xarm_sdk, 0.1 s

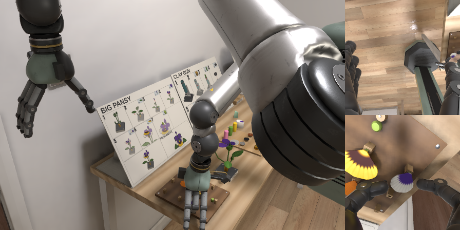R 425 34 29, 11 4 -99, -75 66 -6, 38, tips 0 -29 129, 23 102 129, 0 27 131, -23 103 129. L 562 342 379, 0 0 -100, 0 -100 0, 126, tips 0 76 145, 23 -74 147, 0 -74 147, -23 -74 147. Base. Camera -13 533 667, 65 -61 -45, -67 -74 3
right.set_servo_cartesian([424.7, 33.8, 29.1, -176.6, 5.9, -131.2])
right.set_gripper_position(256)
right.move_thumb(0.0, -28.8, 128.7)
right.move_index(23.0, 102.4, 129.2)
right.move_middle(0.0, 26.8, 130.5)
right.move_ring(-23.0, 102.5, 129.0)
left.set_servo_cartesian([562.2, 342.2, 379.0, -180.0, 0.0, 0.0])
left.set_gripper_position(850)
left.move_thumb(0.0, 75.7, 144.9)
left.move_index(23.0, -74.1, 146.5)
left.move_middle(0.0, -74.1, 146.5)
left.move_ring(-23.0, -74.1, 146.5)
base.move(0.0, 0.0, 0.0)

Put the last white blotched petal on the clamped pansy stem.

right.set_servo_cartesian([424.7, 33.9, 29.1, -176.6, 5.9, -131.2])
right.set_gripper_position(190)
right.move_thumb(0.0, -24.3, 128.7)
right.move_index(23.0, 102.9, 128.6)
right.move_middle(0.0, 21.9, 130.5)
right.move_ring(-23.0, 102.1, 129.3)
left.set_servo_cartesian([562.2, 342.2, 378.9, -179.9, 0.0, 0.0])
base.move(0.0, 0.1, 0.0)
